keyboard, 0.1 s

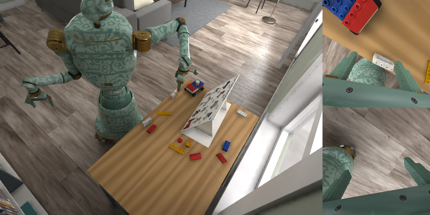R -779 1060 844, 0 100 -1, -99 0 -14, 110. L 187 907 942, 0 100 0, -32 0 -95, 78. Base. Camera 1741, 4 78 63, 100 -6 0

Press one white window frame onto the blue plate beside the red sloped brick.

L> a9 f5 s5 e3
